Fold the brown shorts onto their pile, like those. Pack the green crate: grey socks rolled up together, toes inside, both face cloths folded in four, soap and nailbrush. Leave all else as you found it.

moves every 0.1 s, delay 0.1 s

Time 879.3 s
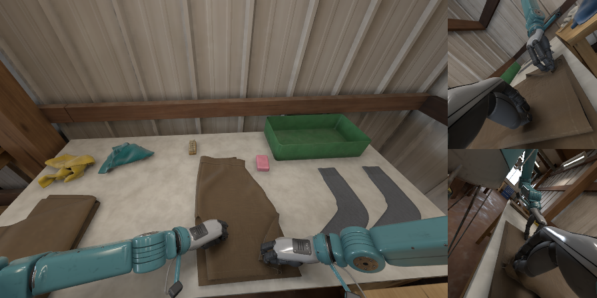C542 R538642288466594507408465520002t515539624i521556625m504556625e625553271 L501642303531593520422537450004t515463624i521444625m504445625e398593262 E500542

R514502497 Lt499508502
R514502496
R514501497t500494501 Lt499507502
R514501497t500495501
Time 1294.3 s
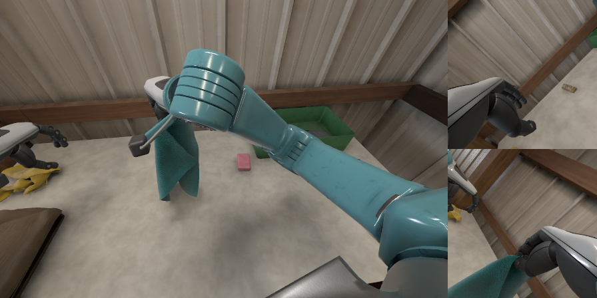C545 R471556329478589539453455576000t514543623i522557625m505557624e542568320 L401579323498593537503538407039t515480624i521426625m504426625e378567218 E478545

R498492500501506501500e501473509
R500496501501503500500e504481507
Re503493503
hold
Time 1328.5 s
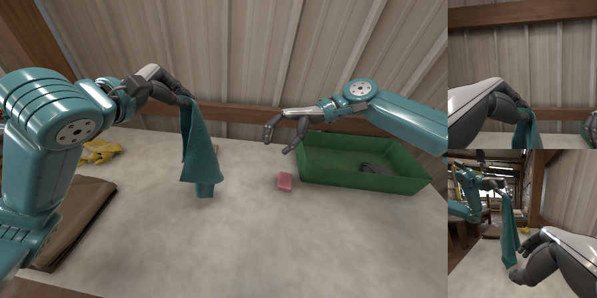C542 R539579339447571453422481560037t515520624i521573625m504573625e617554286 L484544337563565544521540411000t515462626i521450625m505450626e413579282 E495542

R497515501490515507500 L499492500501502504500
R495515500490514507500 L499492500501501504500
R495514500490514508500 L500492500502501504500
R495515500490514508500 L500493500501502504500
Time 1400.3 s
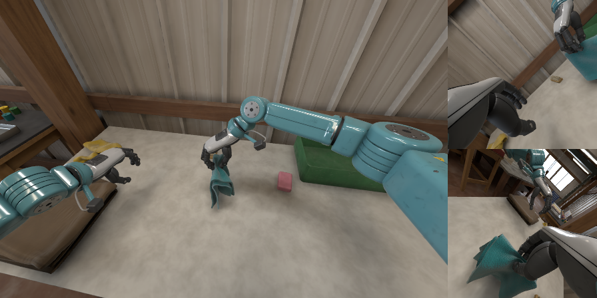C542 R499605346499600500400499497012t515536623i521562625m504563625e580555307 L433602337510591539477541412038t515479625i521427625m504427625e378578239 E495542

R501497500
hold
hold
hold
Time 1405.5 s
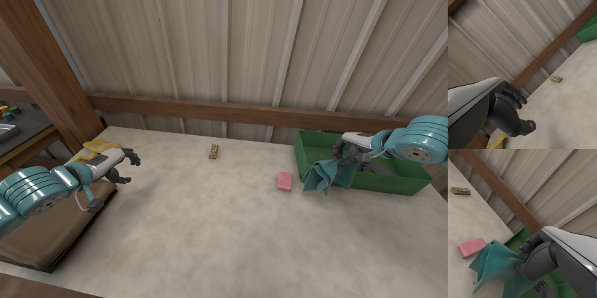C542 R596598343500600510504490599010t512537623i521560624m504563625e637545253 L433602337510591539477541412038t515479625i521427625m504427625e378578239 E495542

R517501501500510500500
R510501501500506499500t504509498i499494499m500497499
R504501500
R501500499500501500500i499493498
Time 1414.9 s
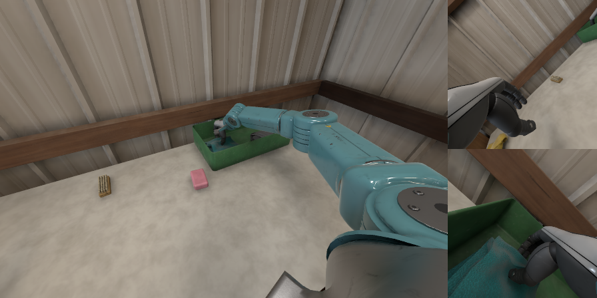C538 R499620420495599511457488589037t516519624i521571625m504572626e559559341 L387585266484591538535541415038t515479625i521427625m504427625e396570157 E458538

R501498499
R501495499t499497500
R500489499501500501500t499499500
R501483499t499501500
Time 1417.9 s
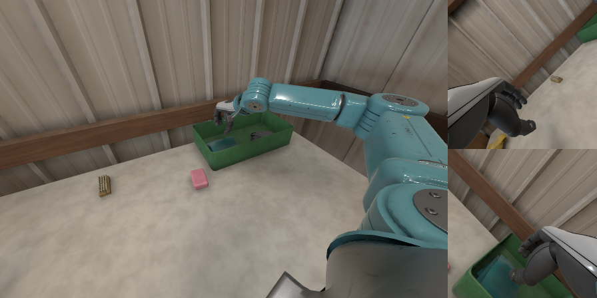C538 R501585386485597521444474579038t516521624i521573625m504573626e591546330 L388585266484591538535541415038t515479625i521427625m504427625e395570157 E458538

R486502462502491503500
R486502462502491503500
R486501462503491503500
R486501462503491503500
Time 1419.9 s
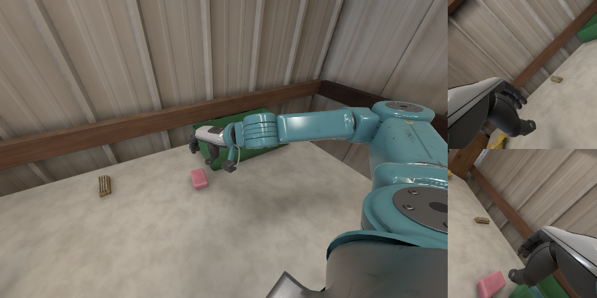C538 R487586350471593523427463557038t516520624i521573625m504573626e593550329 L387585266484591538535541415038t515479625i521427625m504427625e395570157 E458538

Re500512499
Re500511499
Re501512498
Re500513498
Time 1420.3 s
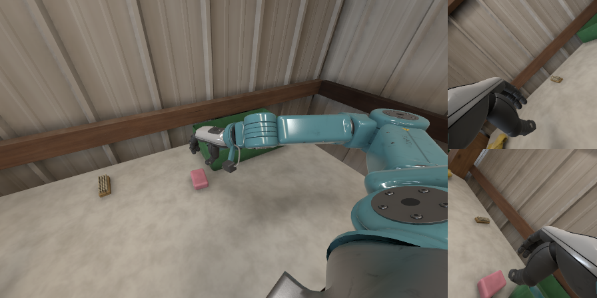C538 R487586350470593523427463557038t516520624i521573625m504573626e593554329 L388585266484591538535541415038t515479625i521427625m504427625e395570157 E458538

Re499514498
Re498516498
Re498519497
Re497522496
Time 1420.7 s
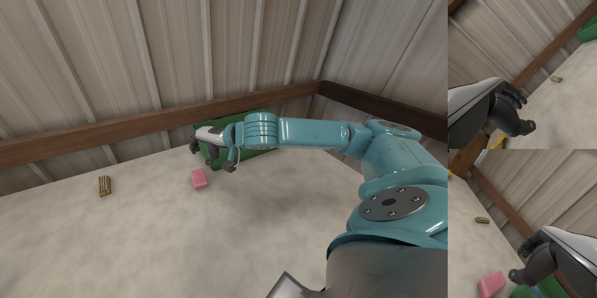C538 R487586350470593523427463557038t516520624i521573625m504573626e592561327 L388585266484591538535541415038t515479625i521427625m504427625e396570157 E458538

Re495525495
hold
Re498507499
hold
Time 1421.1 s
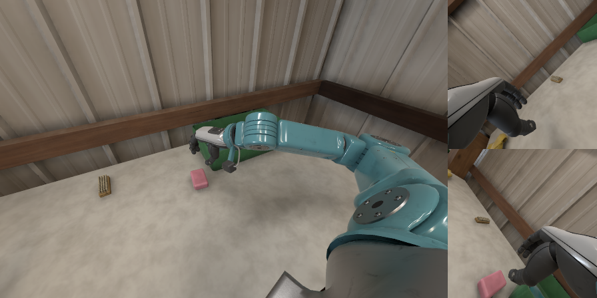C538 R487586350470593523427463557038t516520624i521573625m504573626e591568326 L387585266484591538535541415038t515479625i521427625m504427625e395570157 E458538

hold
hold
R500497500 L500497500
R500490500e499499497 L500490499e502496501
R501481499501500501500e498494494 L501481499e505491502
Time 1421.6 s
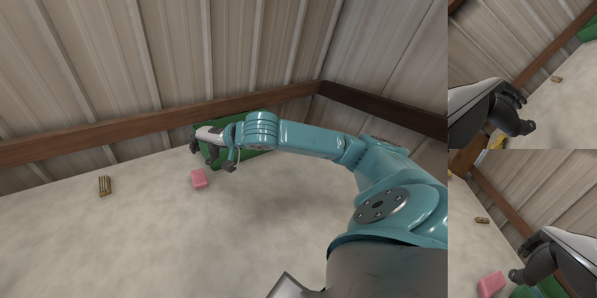C538 R487585350471593523427463557038t516520624i521573625m504573626e590568326 L388584266484591538535541415038t515479625i521427625m504427625e396570158 E458538

R501474499e497489494 L501474499e505486503
R501473499e496487496 L501474500e504485504
R499477501e496487497 L499477501e504484503
R499480501e496487496 L499479500e504485502
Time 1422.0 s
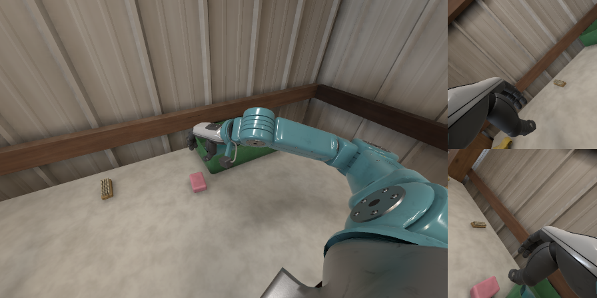C538 R485584353470592524427461557038t516520624i521573625m504573626e586572327 L385583269484591538535541415038t515479625i521427625m504427625e395573162 E458538

R500481500e496487496 L500481500e505485502
R500484500e497488495 L500484500e506487502
R500492501499500499500e497493494 L499492501e506491501
Le504498501
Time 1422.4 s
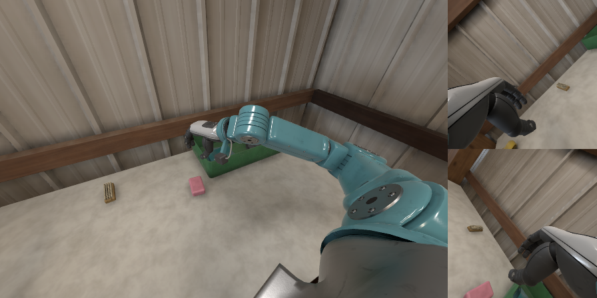C538 R482585355470592524427462557038t516520624i521573625m504573626e583576327 L383584272484591538535541415038t515479625i521427625m504427625e395576165 E458538

hold
hold
hold
hold
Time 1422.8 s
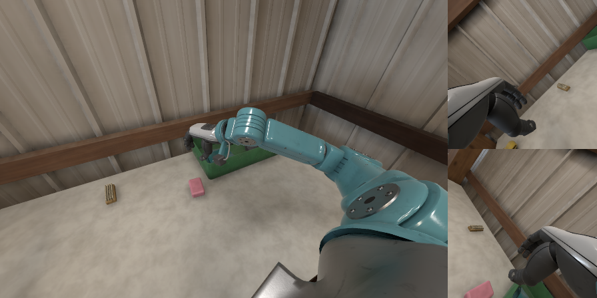C538 R482587356471593523427463557038t516520624i521573625m504573626e583577327 L382585272484591538535541415038t515479625i521427625m504427625e395577165 E458538

E503500
E518500
E545499
E578498
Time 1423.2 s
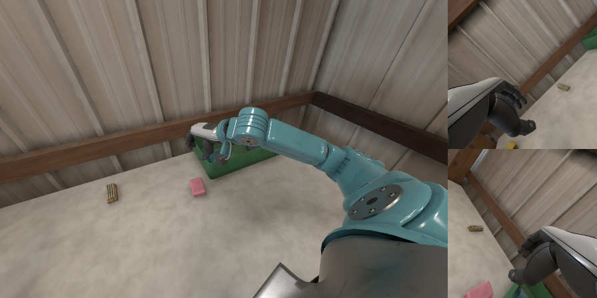C538 R487586356471593524429463560038t516520624i521573625m504573626e586577324 L384585277486591538531541414038t515479625i521427625m504427625e393577170 E460538

E609497
E632496
E646496
E648496
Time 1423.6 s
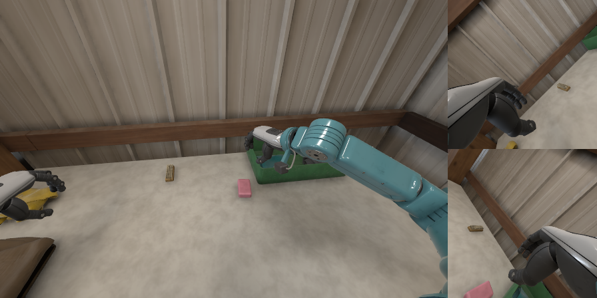C537 R547587350485593534464463585038t516520624i521573625m504573626e621578276 L419585326505591540489541409038t515479625i521427625m504427625e378578226 E487537

E639496
E618497
E587497
E552498
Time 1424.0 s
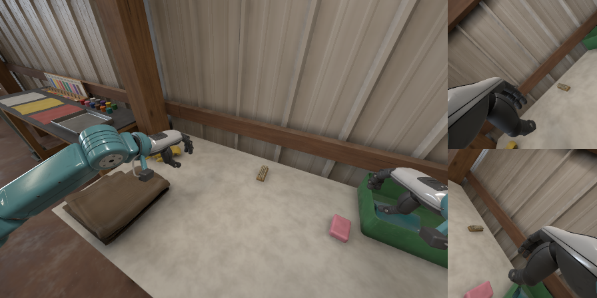C536 R607587306507593537517463591038t516520624i521573625m504573626e628578204 L487586356526591531441541430038t515479625i521427625m504427625e398578296 E521536

hold
hold
hold
hold
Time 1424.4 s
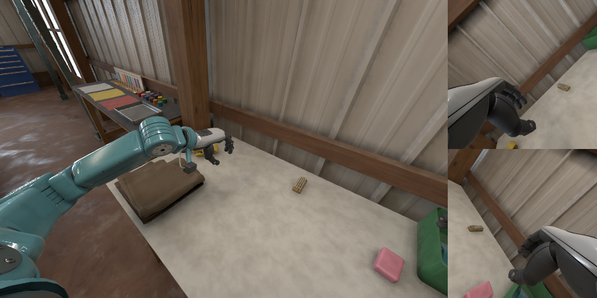C536 R616587292511593536528463588038t516520624i521573625m504573626e624578188 L503586357530591528432541439038t515479625i521427625m504427625e407578309 E528536

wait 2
B500501500
B502507499
B505519498
B508532496
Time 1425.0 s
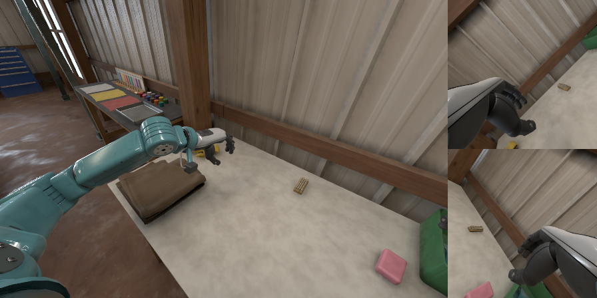C536 R616587292511593536529462588038t516520624i521573625m504573626e623578189 L503586357530591528432541439038t515479625i521427625m504427625e406578309 E528536

B511544495
B513553495
B514558494
B515559493
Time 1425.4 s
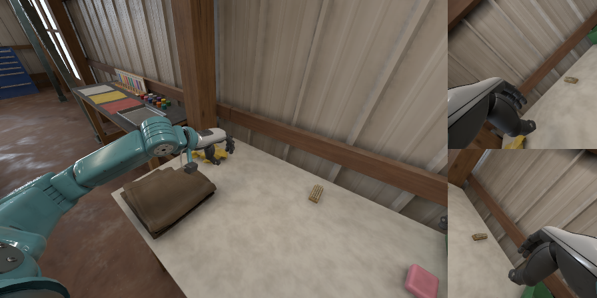C536 R616587292511593536529463588038t516520624i521573625m504573626e624578188 L503586357530591528432541439038t515479625i521427625m504427625e407578309 E528536

B515558493
B514554494
B512546495
B509536496
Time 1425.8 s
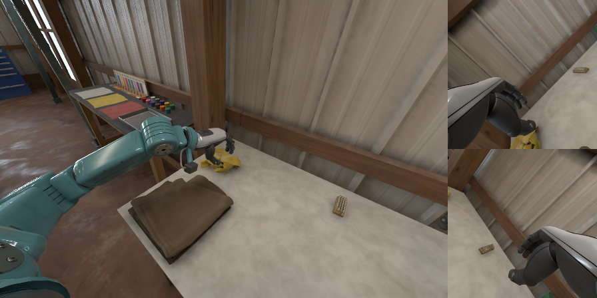C536 R616587292512593535529463588038t516520624i521573625m504573626e624578187 L504586357530591527432541439038t515479625i521427625m504427625e408578308 E528536

B506524498
B503511499
hold
hold
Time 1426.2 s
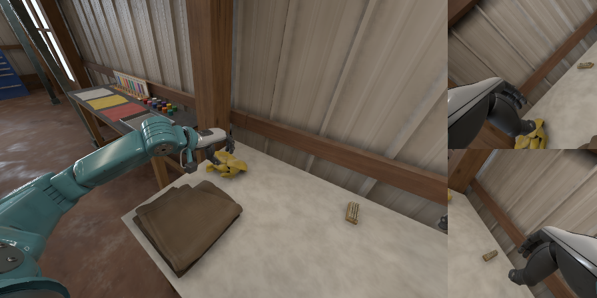C536 R616587292512593535529463588038t516520624i521573625m504573626e624578188 L504586357530591527432541439038t515479625i521427625m504427625e408578309 E528536

hold
R499500501
hold
hold
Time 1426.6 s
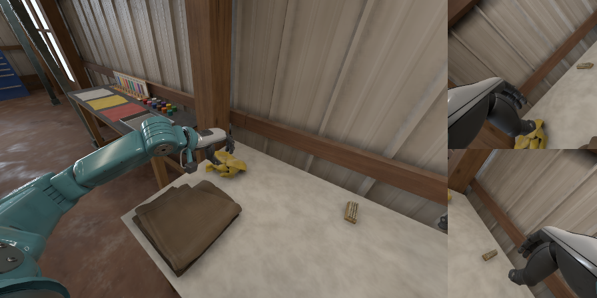C536 R616587292511593535529463588038t516520624i521573625m504573626e624578188 L503586357530591527432541439038t515479625i521427625m504427625e407578309 E528536

hold
hold
L500502503t500499500i500501500m500501500
L499505506
L499511511500499499500
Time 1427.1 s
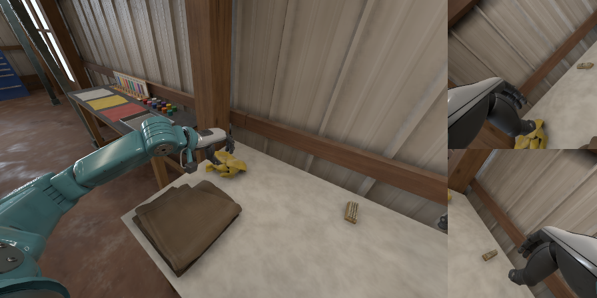C536 R616587292511593536529463588038t516520624i521573625m504573626e624578188 L503586358530591528432541439037t515479625i521427625m504427625e407578309 E528536

L498516516501498499500
L497520521
L497521524501498499500
L497523525501498499500
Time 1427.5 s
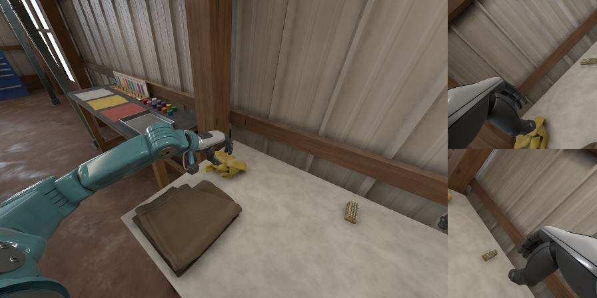C536 R616587292511593536529463588038t516520624i521573625m504573626e624578188 L502593365530591529434542438036t515479625i521428625m504428625e408581307 E528536

L497523525501498499500
L497523525501498499500
L497523525502498499500
L497523526502498499500
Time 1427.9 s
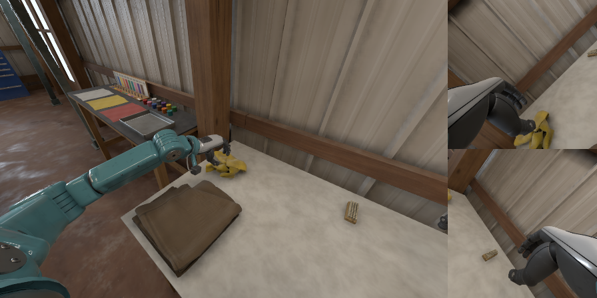C536 R616587292511593536529463588038t516520624i521573625m504573626e624578188 L501603376531590531436544436036t515479625i521428625m504428625e411585307 E528536

L497523525501498499500
L497523525501498499500
L497522525501498499500
L497520523501498499500
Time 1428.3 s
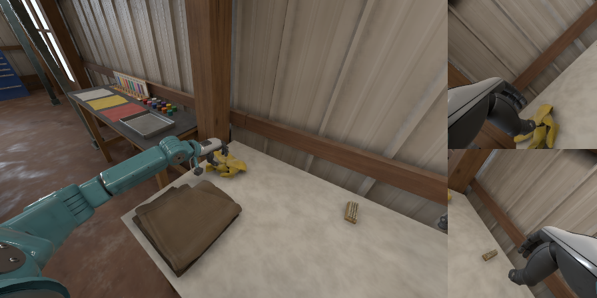C536 R616587292511593536529463588038t516520624i521573625m504573626e624578188 L500613386531589533439546436036t515479625i521428625m504428625e416587309 E528536

L497517519501498499500
L498513513
L499508509501499500500
hold
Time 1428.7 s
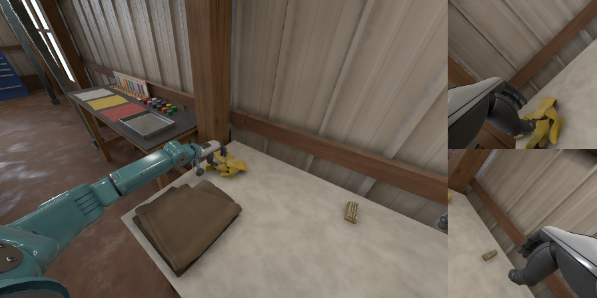C536 R616587292511593536529463588038t516520624i521573625m504573626e624578188 L499619394532588534440547435036t515479625i521428625m504428625e419588310 E528536

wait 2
L500500500
hold
L500501500
L501502501
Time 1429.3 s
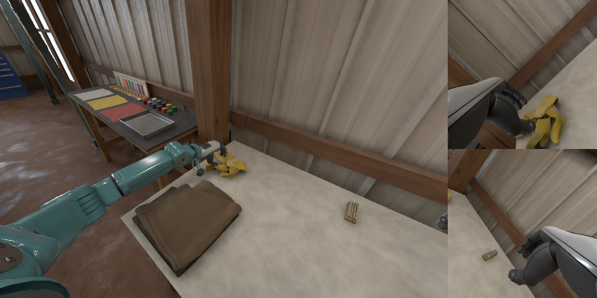C536 R616587292511593536529463588038t516520624i521573625m504573626e624578188 L499620394532588535441547435036t515479625i521428625m504428625e419588310 E528536

L502503501500501499500
L503504502
L502504503501501499500
L503504502501502500500
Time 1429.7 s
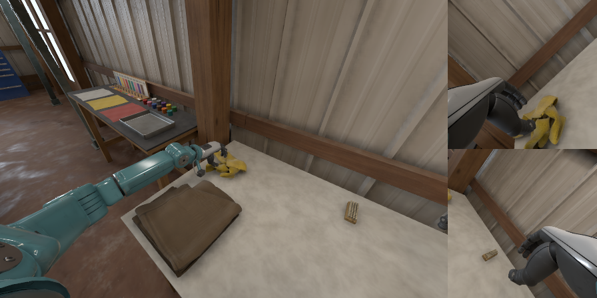C536 R616587292511593536529463588038t516520624i521573625m504573626e624578188 L500621395533588535440548436036t515479625i521428625m504428625e420588310 E528536

L503504502501502500500
L503505502501502499500
L503505502
L503504503500501499500
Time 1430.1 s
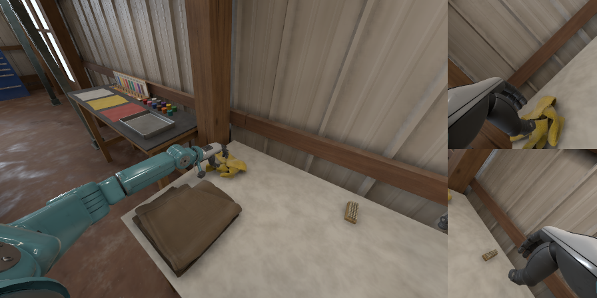C536 R616587292511593536529463588038t516520624i521573625m504573626e624578188 L501623396535587535439549438036t515479625i521428625m504428625e421588311 E528536

L503504503
L503505502501501499500
L503505502501502499500
L503505502
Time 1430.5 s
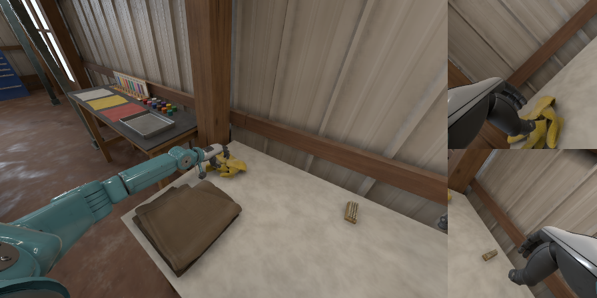C536 R616587292511593536529463588038t516520624i521573625m504573626e624578188 L503625397536586535439551439036t515479625i521428625m504428625e423587313 E528536

L502504503501501500500
L503505502501501499500
L503504502500502499500
L503505502500502499500
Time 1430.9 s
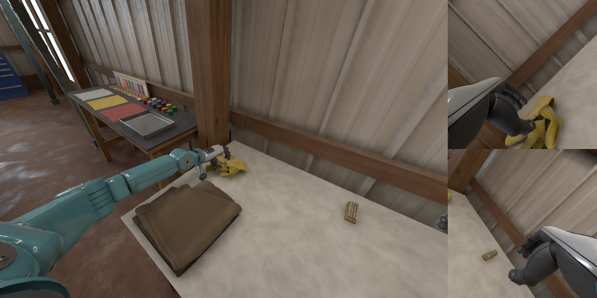C536 R616587292511593536529463588038t516520624i521573625m504573626e624578188 L504627398538586535438552441036t515479625i521428625m504428625e424586314 E528536

L503505502
L503505503501501500500e504497504
L503504503
L502504503
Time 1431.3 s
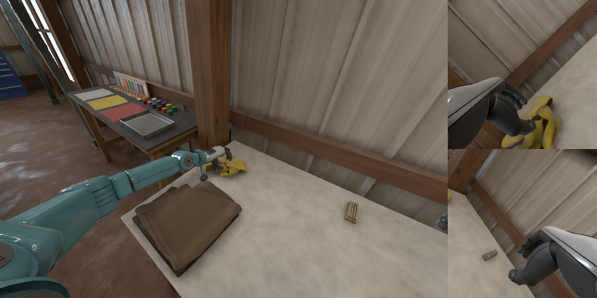C536 R616587292511593535529463588038t516520624i521573625m504573626e624578188 L505629399539585535437552443036t515479625i521428625m504428625e426585315 E528536

L503505502
L502505502501500499500
L502504502
L503505502
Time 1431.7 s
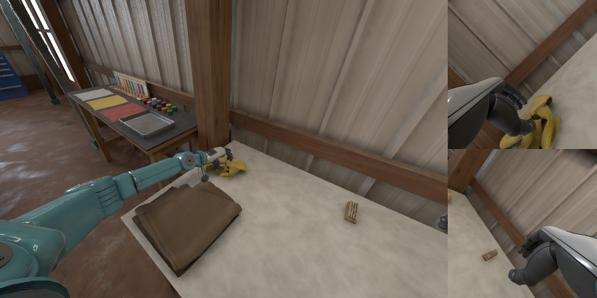C536 R616587292511593536529463588038t516520624i521573625m504573626e624578188 L506631400539585536437553443036t515479625i521428625m504428625e428587315 E528536

L504504503
L503504503
L503504503500501500500
L503504503
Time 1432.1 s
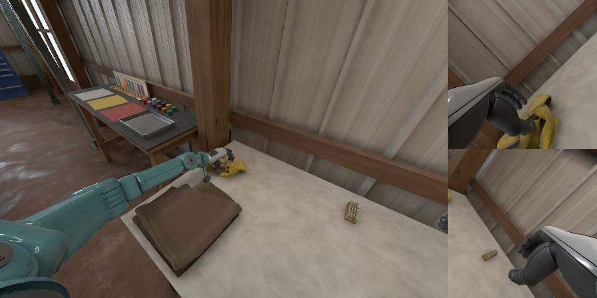C536 R616587292511593536529463588038t516520624i521573625m504573626e624578188 L508632401540585536437553443036t515479625i521428625m504428625e432588315 E528536

L504503503
L504501504
L505501504
L505501504
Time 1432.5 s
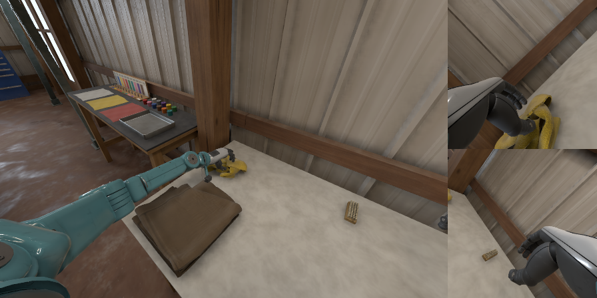C536 R616587292511593536529463588038t516520624i521573625m504573626e624578188 L510633403540585535437553444036t515479625i521428625m504428625e435589315 E528536

L505501504
L504500505
L504500505
L504500504
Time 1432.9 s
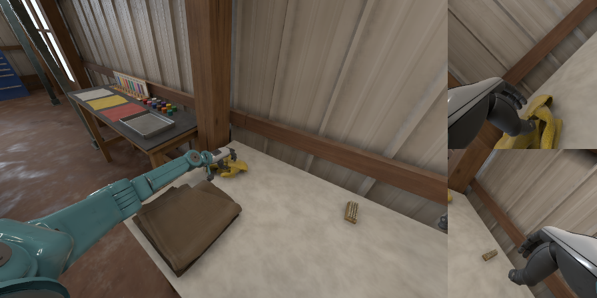C536 R616587292511593536529463588038t516520624i521573625m504573626e624578188 L511633404540585535437553444036t515479625i521428625m504428625e439590316 E528536

L505501503
L504500504
L504500504
L505500504
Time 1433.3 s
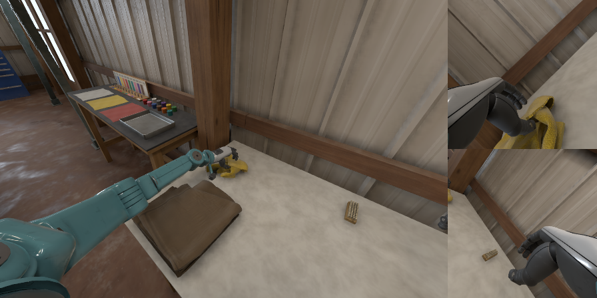C536 R616587292511593536529463588038t516520624i521573625m504573626e624578188 L513633406540585535437553444036t515479625i521428625m504428625e443589317 E528536

L504501504
L504501503
L502500502
hold
